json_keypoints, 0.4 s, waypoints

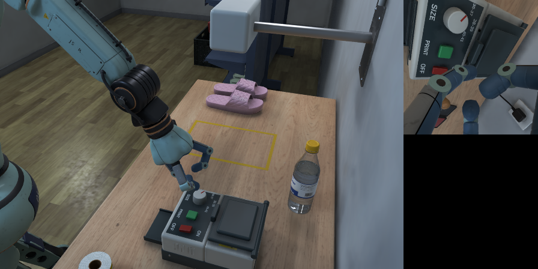R 421 -374 179, 35 -29 -89, 52 -73 45, 9, tips 0 0 147, 16 9 108, -16 9 108. Camera 174 -888 706, 38 73 -57, 89 -45 0
{"arm": {"points": [378.4, -339.3, 285.6, 413.2, -363.7, 172.4, 428.4, -385.2, 185.5], "thumb": [0.0, 0.4, 146.8], "index": [16.5, 9.4, 107.9], "middle": [-16.1, 9.5, 108.4]}}

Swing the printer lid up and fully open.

{"arm": {"points": [387.3, -340.1, 274.4, 414.7, -366.7, 159.7, 433.1, -385.9, 172.3], "thumb": [0.0, 0.2, 146.8], "index": [16.6, 9.4, 107.9], "middle": [-16.6, 9.7, 109.1]}}
